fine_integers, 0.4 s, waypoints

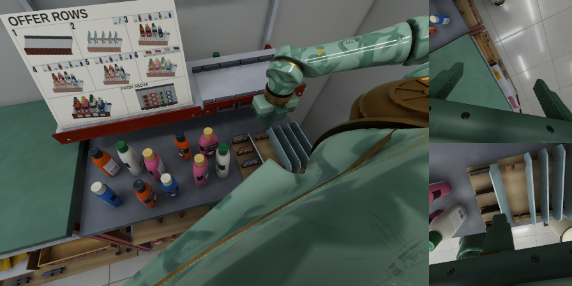R 267 -413 988, 2 -1 -100, -43 -91 0, 0. L 325 378 1350, 1 1 -100, -43 90 0, 110. Base. Head -41 56. Camera 91 -47 1455, 42 -36 -83, -66 -75 0
26741,-41346,98771,30576,-6822,332,0,32464,37847,134991,-6922,30565,70,11000,0,0,0,-7172,9860

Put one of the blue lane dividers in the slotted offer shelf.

26534,-40280,94200,29159,-6283,-238,2800,32437,37887,134991,-6923,30563,60,11000,3,-15,1,-7170,9858
